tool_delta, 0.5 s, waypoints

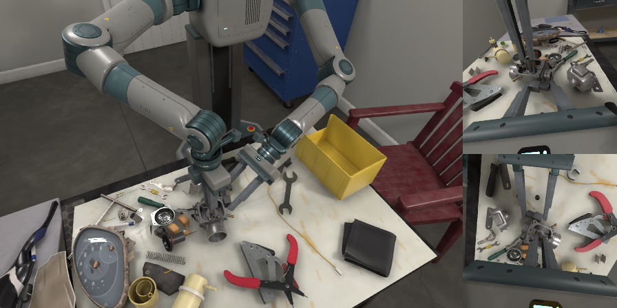R -50 704 471, 1 100 0, 55 -1 -84, 11. L -12 767 525, -68 53 -51, -60 0 80, 54. Camera 815, 0 74 68, 100 -1 0

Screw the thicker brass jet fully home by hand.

R499499501500500362500 L499500500500500500494
